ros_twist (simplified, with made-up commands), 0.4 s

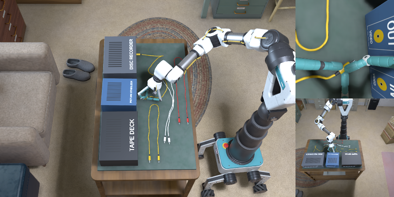R 647 -244 -3, 36 12 -93, 72 -67 19, 6, tips 0 -11 166, 5 3 161, -10 6 167. Base. Camera 778 775 1785, -7 -50 -86, -99 11 2

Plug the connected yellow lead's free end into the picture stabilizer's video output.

twist: {linear: {x: 0.006, y: 0.009, z: 0.106}, angular: {x: -0.01, y: -0.04, z: -0.09}}
gripper: {position: 0.007}
thumb: {thumb_x: 0.000, thumb_y: -0.007, thumb_z: 0.005}
index: {index_x: 0.005, index_y: 0.005, index_z: 0.000}
middle: {middle_x: -0.010, middle_y: 0.006, middle_z: 0.007}
cmd_vel: {linear: {x: 0.000, y: 0.000}, angular: {z: 0.000}}
